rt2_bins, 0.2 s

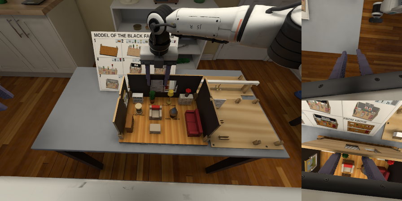R 546 -13 149, 4 0 -100, 1 -100 0, 64. L 330 410 286, 0 0 -100, -97 -23 0, 30. Base. Head 2 54. Camera 143 2 563, 59 2 -81, 3 -100 0

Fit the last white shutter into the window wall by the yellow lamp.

0 124 126 143 128 128 128 115 128 128 128 128 128 128 195 128 128 128 128 128
